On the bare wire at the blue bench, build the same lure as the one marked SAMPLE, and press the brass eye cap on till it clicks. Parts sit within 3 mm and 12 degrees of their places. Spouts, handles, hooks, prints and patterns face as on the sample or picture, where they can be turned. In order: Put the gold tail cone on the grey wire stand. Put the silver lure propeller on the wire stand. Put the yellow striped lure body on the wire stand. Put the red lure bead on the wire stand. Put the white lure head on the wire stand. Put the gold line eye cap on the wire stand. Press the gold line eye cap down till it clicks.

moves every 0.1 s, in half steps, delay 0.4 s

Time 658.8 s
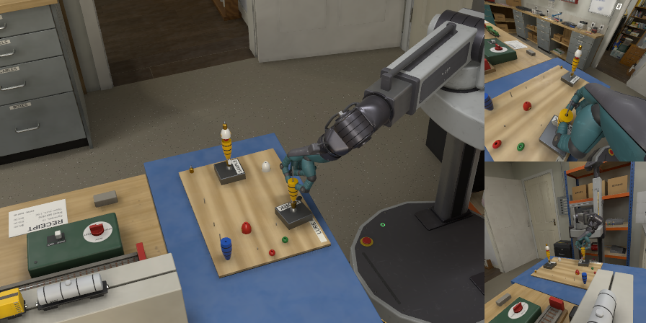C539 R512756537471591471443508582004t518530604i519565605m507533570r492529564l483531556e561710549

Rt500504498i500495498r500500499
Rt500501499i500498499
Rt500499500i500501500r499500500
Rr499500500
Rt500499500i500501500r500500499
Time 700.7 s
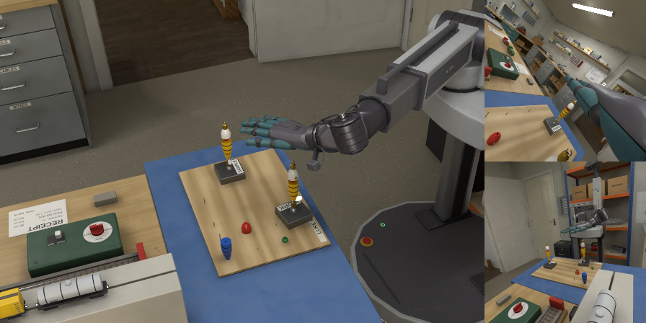C539 R501738540464590526426456551026t557604574i527640593m504650597r483642593l460621581e557708536

R498524500
R498518500
R498512500r500500501
R498512502
R496516503r500501500
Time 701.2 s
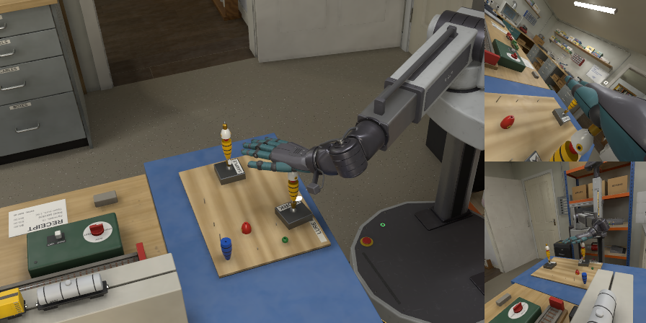C539 R501752540464590525426456551026t556604574i527640593m504650597r483641593l460621581e557718536

R496520503
R496524503
R496526503
R494526503r500500499
R494526503
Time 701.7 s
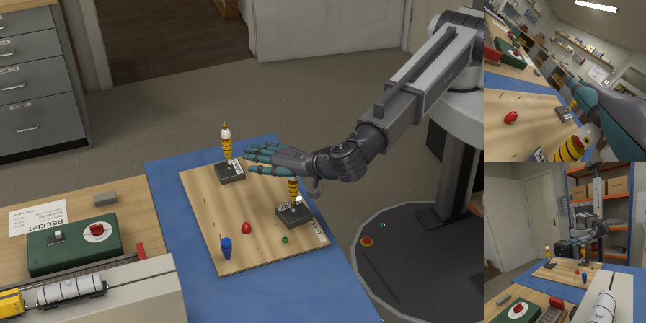C539 R501754540465590525426457551026t556604574i527640593m504650597r483642593l460621581e556720536

hold
hold
R494518503
R494510503
R494502503
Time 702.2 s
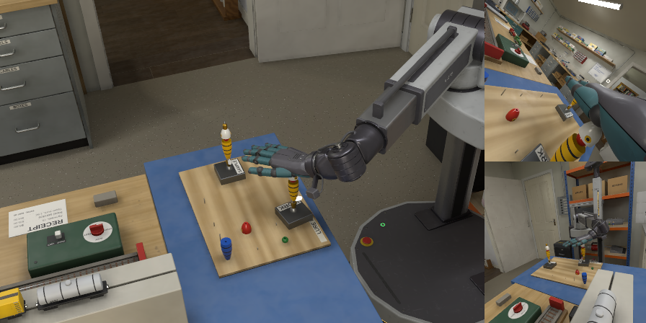C539 R501755540467591524424459551026t556604574i527640593m504650597r483642592l460621581e556719535

R496492503
R499478504
R501464506
R510446512
R519436517
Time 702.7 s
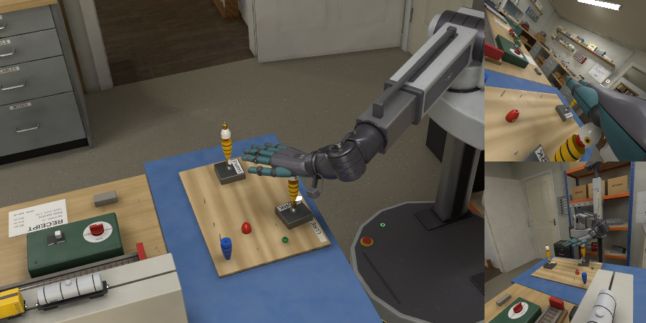C539 R501754540466591525425458551026t556604574i527640593m504650597r483642592l460621581e556719536

R527430523
R531432527
R529446523
R522464518
R510482510
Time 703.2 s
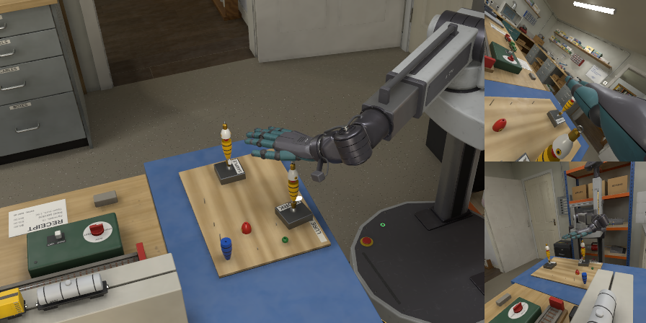C539 R505740543464590525426456551026t556604574i527640593m504650597r483642592l460621581e560708539

R501494504
hold
hold
hold
hold
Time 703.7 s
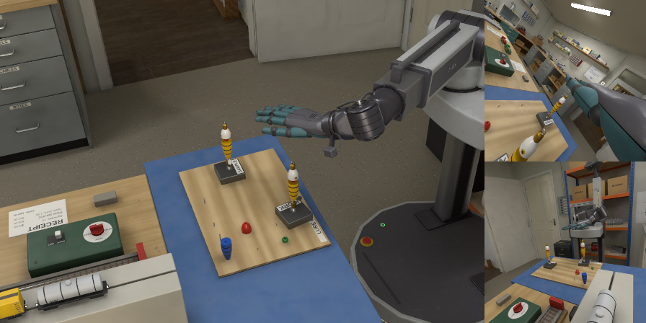C539 R510731547464590525426456551026t556604574i527640593m504650597r483642592l460621581e565701543

hold
hold
hold
hold
hold
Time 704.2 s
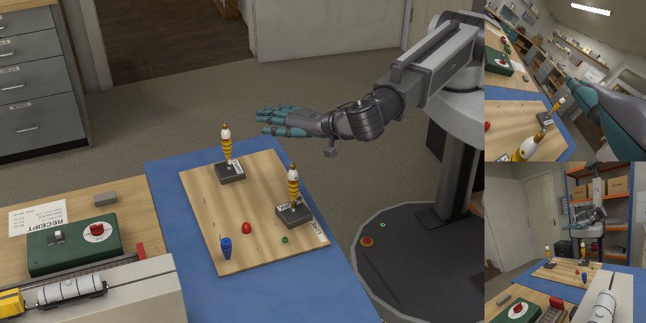C539 R510731547464590525426456551026t556604574i527640593m504650597r483642592l460621581e565701543

hold
hold
hold
hold
hold
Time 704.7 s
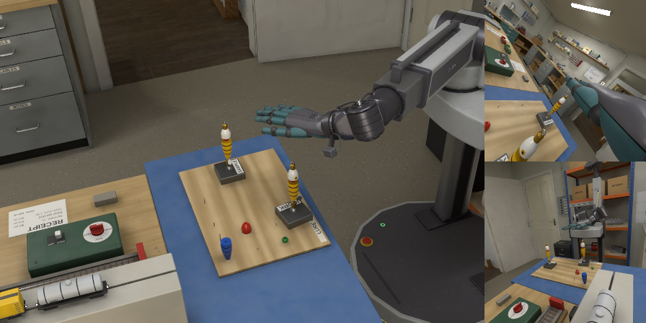C539 R510731547464590525426456551026t556604574i527640593m504650597r483642592l460621581e565701543

done
